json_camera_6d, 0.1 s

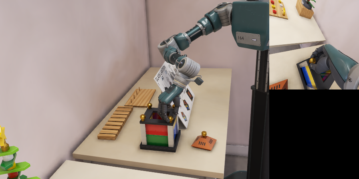R 151 118 1193, 9 93 36, -92 22 -33, 15, tips 14 32 124, 24 64 125, 5 61 124, -10 41 59, -21 40 53. Base. Camera 714, -9 -93 -36
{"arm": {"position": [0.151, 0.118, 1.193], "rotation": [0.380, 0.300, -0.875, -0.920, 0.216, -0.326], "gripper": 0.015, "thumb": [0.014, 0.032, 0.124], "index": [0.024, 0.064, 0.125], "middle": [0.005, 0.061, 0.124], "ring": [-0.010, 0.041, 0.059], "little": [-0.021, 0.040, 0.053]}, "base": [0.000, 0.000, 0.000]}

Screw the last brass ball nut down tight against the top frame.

{"arm": {"position": [0.150, 0.118, 1.192], "rotation": [0.232, 0.330, -0.915, -0.968, 0.167, -0.185], "gripper": 0.000, "thumb": [0.013, 0.064, 0.110], "index": [0.021, 0.045, 0.119], "middle": [0.005, 0.052, 0.120], "ring": [-0.010, 0.042, 0.057], "little": [-0.021, 0.041, 0.053]}, "base": [0.000, 0.000, 0.000]}
